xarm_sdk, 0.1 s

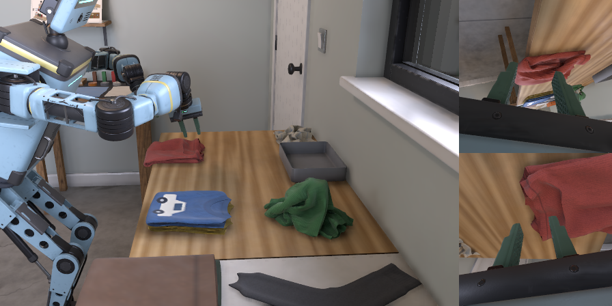R 568 -52 108, 19 33 -93, -98 1 -20, 37. L 394 181 96, 34 -57 -75, 91 1 41, 49. Base. Camera 621 -1550 602, 5 93 -36, 100 -5 0
right.set_servo_cartesian([568.1, -52.1, 107.7, -167.7, 18.7, -86.4])
right.set_gripper_position(285)
left.set_servo_cartesian([394.3, 180.6, 95.9, 151.4, 31.5, 74.4])
left.set_gripper_position(376)
base.move(0.0, 0.0, 0.0)

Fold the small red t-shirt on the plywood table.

right.set_servo_cartesian([543.8, -47.2, 119.3, -163.1, 16.2, -86.0])
right.set_gripper_position(347)
left.set_servo_cartesian([394.4, 180.7, 95.9, 151.4, 31.4, 74.5])
base.move(0.1, 0.0, 0.0)
